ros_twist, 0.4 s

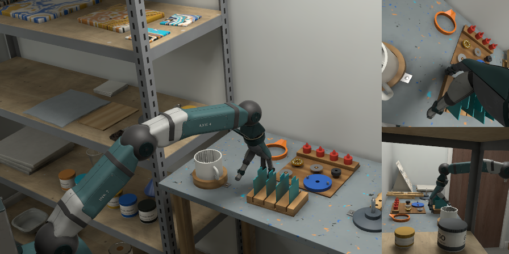R 694 39 50, -45 -7 -89, 88 11 -46, 96, tips 15 -12 123, 24 105 124, 6 107 125. Base. Camera -123 -1326 1074, 37 81 -46, 88 -46 -10

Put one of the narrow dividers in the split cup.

twist: {linear: {x: -0.103, y: -0.040, z: -0.003}, angular: {x: -0.11, y: 0.00, z: 0.59}}
gripper: {position: 0.096}
thumb: {thumb_x: 0.000, thumb_y: 0.000, thumb_z: 0.000}
index: {index_x: 0.000, index_y: 0.000, index_z: 0.000}
middle: {middle_x: 0.000, middle_y: 0.000, middle_z: 0.000}
cmd_vel: {linear: {x: 0.000, y: 0.000}, angular: {z: 0.000}}
